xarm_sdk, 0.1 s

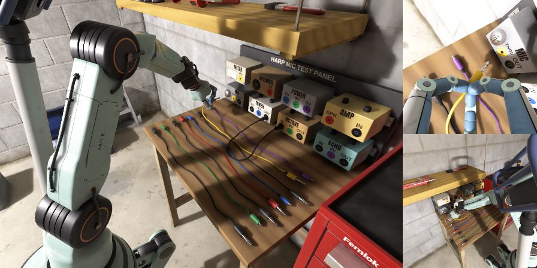R 573 302 62, 59 19 -78, 45 -88 13, 1, tips 0 -10 133, 5 3 130, -8 6 133. Base. Camera 96 -428 535, 40 70 -60, 84 -53 -6
arm.set_servo_cartesian([573.1, 301.6, 61.6, 170.9, -37.6, 32.7])
arm.set_gripper_position(7)
arm.move_thumb(0.0, -9.8, 132.7)
arm.move_index(5.2, 2.8, 129.6)
arm.move_middle(-7.8, 6.3, 133.1)
base.move(0.0, 0.0, 0.0)

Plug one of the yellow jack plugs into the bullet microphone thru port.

arm.set_servo_cartesian([587.5, 300.9, 56.3, 173.6, -39.1, 24.3])
arm.set_gripper_position(0)
arm.move_thumb(0.0, -4.3, 129.1)
arm.move_index(1.7, 1.2, 127.9)
arm.move_middle(-0.3, 0.3, 127.5)
